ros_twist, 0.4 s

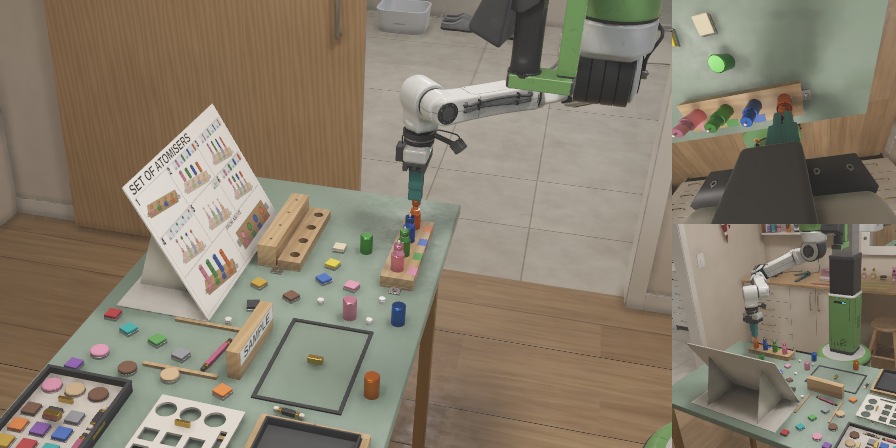R 679 -179 909, 0 0 -100, 6 -100 0, 2. Base. Camera 307 1515 1804, 27 -83 -49, -95 -32 2

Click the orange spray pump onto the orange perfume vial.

twist: {linear: {x: -0.002, y: 0.000, z: -0.016}, angular: {x: 0.00, y: 0.00, z: 0.00}}
gripper: {position: 0.000}
cmd_vel: {linear: {x: 0.000, y: 0.000}, angular: {z: 0.000}}
